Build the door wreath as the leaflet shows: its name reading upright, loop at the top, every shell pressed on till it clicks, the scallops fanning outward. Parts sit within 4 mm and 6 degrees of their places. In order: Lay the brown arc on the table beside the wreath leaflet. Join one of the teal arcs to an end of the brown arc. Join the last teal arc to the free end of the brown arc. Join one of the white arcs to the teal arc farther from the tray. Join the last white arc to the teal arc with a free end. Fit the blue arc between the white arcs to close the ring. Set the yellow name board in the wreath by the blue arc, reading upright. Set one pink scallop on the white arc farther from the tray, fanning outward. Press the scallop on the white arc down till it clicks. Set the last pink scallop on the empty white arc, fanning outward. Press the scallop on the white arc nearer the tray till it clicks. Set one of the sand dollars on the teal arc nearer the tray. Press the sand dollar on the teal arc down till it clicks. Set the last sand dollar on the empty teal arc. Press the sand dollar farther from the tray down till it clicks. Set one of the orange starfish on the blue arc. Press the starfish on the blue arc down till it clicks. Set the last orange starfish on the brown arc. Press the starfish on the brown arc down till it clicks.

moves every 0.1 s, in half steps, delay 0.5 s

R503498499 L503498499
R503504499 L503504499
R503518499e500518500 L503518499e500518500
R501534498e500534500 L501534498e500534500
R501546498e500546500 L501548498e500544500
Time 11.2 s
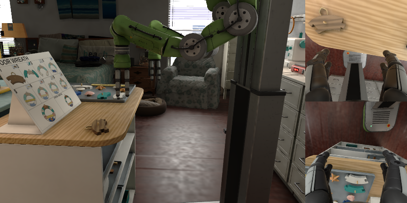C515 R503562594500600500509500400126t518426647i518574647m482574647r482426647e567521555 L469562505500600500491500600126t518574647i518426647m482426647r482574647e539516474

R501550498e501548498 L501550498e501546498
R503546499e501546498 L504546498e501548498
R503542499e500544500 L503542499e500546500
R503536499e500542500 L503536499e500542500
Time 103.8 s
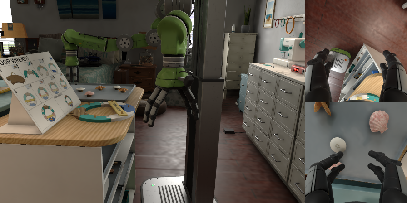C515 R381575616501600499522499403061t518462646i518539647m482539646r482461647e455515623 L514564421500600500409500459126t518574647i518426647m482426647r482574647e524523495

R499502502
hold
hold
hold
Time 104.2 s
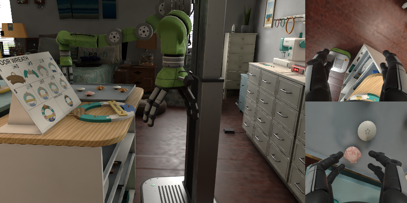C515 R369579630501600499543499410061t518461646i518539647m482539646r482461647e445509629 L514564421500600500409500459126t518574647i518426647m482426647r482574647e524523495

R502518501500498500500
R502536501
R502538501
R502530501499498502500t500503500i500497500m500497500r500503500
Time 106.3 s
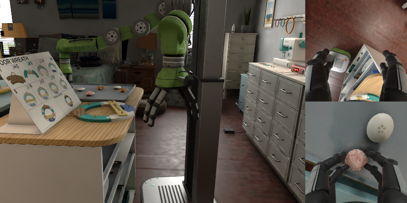C515 R368589630500600499545499411043t518471646i518530647m482528646r482474647e444509629 L514564421500600500409500459126t518574647i518426647m482426647r482574647e524523495

R507472497500502500500
R512444488500504500500
R529432466500510500500e534524483
R548438443500516500500e544538470
R567462419501522498500
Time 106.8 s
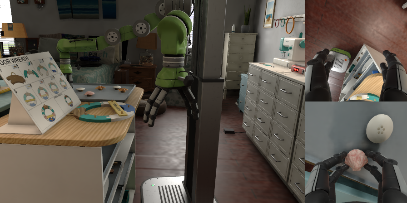C515 R368588630500600499545499411043t518471646i518530647m482527646r482474647e444510629 L514564421500600500409500459126t518574647i518426647m482426647r482574647e524523495

R577486406499526497500
R581500399499528497500
R579500398499528497500
R581500399499528497500
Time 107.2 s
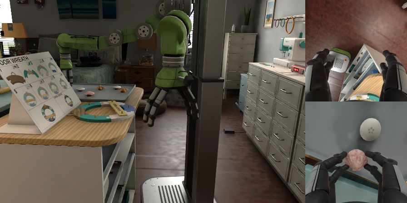C515 R372578625499600499540500409043t518471646i518530647m482527646r482474647e452516625 L514564421500600500409500459126t518574647i518426647m482426647r482574647e524522495

R581500399499528497500
R581500399498528499500
R581500399498530499500
R579500398498530496500
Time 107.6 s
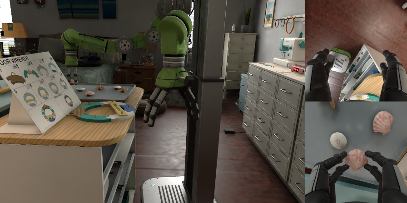C515 R388574605499600500522500403043t518471646i518530647m482527646r482474647e466523617 L514564421500600500409500459126t518574647i518426647m482426647r482574647e524522495

R579500398498528496500
R581500399498528499500
R582500398498528499500
R581498399498528499500
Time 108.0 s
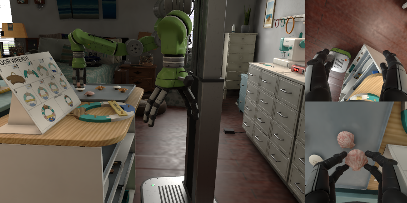C515 R405574583498600500501500400043t518471646i518530647m482527646r482474647e479526610 L514564421500600500409500459126t518574647i518426647m482426647r482574647e524522495

R581498399498528499500
R579498398498528499500
R578498400498528499500
R578498400498528499500
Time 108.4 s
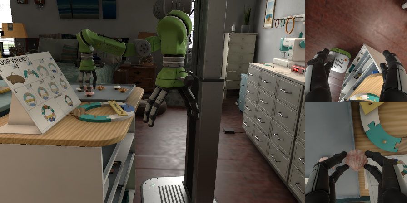C515 R422574561499600500480500402043t518471646i518530647m482527646r482474647e487524603 L514564421500600500409500459126t518574647i518426647m482426647r482574647e523522495

R580500401498528499500e515488448
R577502406498526499500
R568506417498524499500
R551512438498518499500
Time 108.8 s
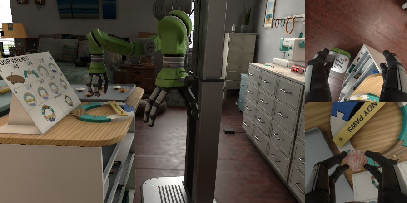C515 R439574540499600500460500408043t518471646i518530647m482527646r482474647e492521595 L514564421500600500409500459126t518574647i518426647m482426647r482574647e523522495

R536520459497512501500
R519514481497506501500
R507504497
hold
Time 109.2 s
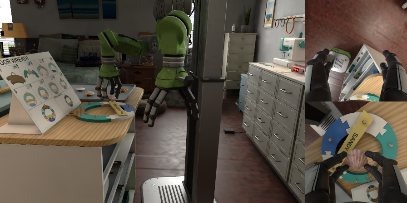C515 R456575519499600501442500418043t518471646i518530647m482527646r482474647e495518584 L514564421500600500409500459126t518574647i518426647m482426647r482574647e523522495

hold
hold
hold
R500498500
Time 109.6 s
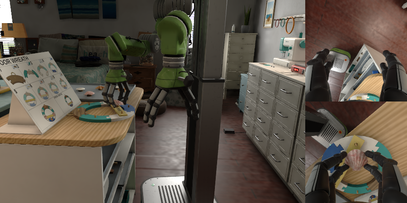C515 R462578511499600501436500423043t518471646i518530647m482527646r482474647e496517580 L514564421500600500409500459126t518574647i518426647m482426647r482574647e523522495

R499498502
hold
hold
hold
hold
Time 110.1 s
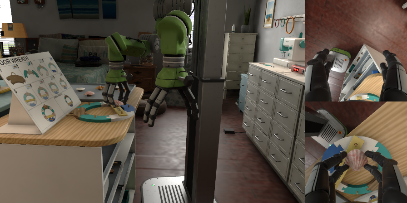C515 R462578511499600500436500423043t518471646i518530647m482527646r482474647e496518580 L514564421500600500409500459126t518574647i518426647m482426647r482574647e523522495

hold
hold
hold
hold
R514502492
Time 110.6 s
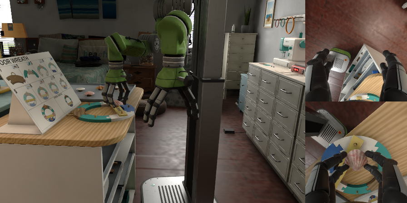C515 R462578511499600500436500423043t518471646i518530647m482527646r482474647e496518580 L514564421500600500409500459126t518574647i518426647m482426647r482574647e523522495

R527504481500498500500
R534506478
R530506481
R521508489498498499500
R509508496
R504510500
R502514501
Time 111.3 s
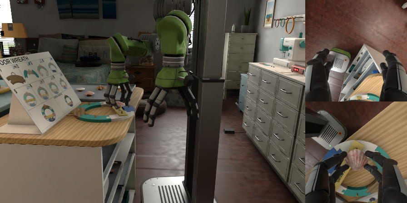C515 R466579507499600500437500422043t518471646i518530647m482527646r482474647e497517578 L514564421500600500409500459126t518574647i518426647m482426647r482574647e523522495

R502514501
R502512501
hold
R502502504
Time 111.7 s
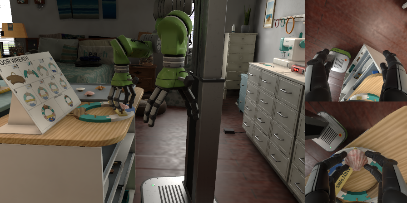C515 R469582505500600500437500422043t518471646i518530647m482527646r482474647e498518577 L514564421500600500409500459126t518574647i518426647m482426647r482574647e523522495

hold
hold
Rt500502500i500497499m500499500r500502499
Rt500501500i500499500r500501500
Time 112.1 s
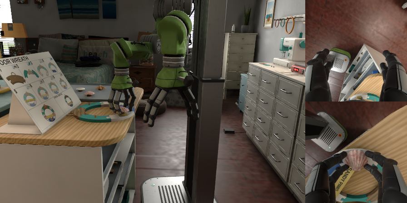C515 R469584505500600500438500422043t518471646i518530647m482527646r482474647e498519577 L514564421500600500409500459126t518574647i518426647m482426647r482574647e523522495

Rt500499500i500501500m500501500r500499500
Rt500498500i500501500m500501500r500498500
Rt500498500i500502500m500502500r500498500
Rt500498500i500502500m500503500r500497500
Ri500502500
Ri500501500r500496500
R502496501
R502486501i500499500m500501500
